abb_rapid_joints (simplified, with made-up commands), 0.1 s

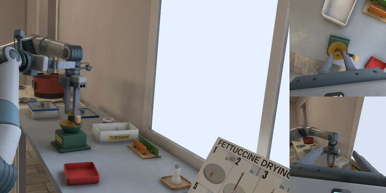R joints 62 48 -19 138 -107 61 33, 533 -122 395, 61 79 -7, 79 -61 -5, 128. L joints 113 20 -102 90 -68 87 102, 619 60 161, 0 0 -100, 57 -82 0, 40. Torso joints 558. Base. Camera 437 -1352 514, 34 92 -18, 94 -33 7
T_ROB_R: MoveAbsJ [62.5,47.6,-18.8,138.3,-106.9,60.5,32.5], v10, fine, tool0;
T_ROB_R: g_MoveTo 128.0;
T_ROB_L: MoveAbsJ [113.2,20.3,-102.1,89.7,-68.4,86.6,101.6], v10, fine, tool0;
T_ROB_L: g_MoveTo 39.9;
Set_torso [557.8];
Set_base [0.0,0.0,0.0];

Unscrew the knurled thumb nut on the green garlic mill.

T_ROB_L: MoveAbsJ [110.4,20.7,-97.9,89.5,-71.0,89.8,68.0], v200, fine, tool0;
Set_base [0.1,0.0,0.0];
